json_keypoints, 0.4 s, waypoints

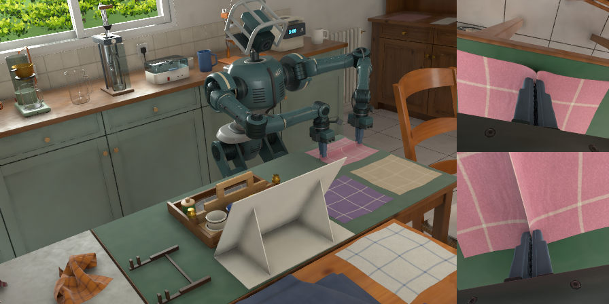R 397 67 25, 1 6 -100, 100 -3 0, 2. L 400 281 24, 0 -6 -100, 100 -3 0, 2. Base. Camera 1779 -1225 901, -79 47 -41, 54 84 -9
{"right": {"points": [396.1, 60.4, 144.5, 385.8, 67.7, 24.7, 407.7, 67.0, 24.7]}, "left": {"points": [401.1, 288.9, 143.6, 411.4, 281.0, 23.8, 389.5, 281.6, 23.9]}, "base": [0.0, 0.0, 0.000]}

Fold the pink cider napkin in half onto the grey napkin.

{"right": {"points": [396.4, 60.6, 176.5, 386.9, 67.6, 56.7, 406.9, 67.0, 56.7]}, "left": {"points": [400.4, 288.7, 174.7, 409.7, 281.0, 54.9, 389.7, 281.5, 54.9]}}
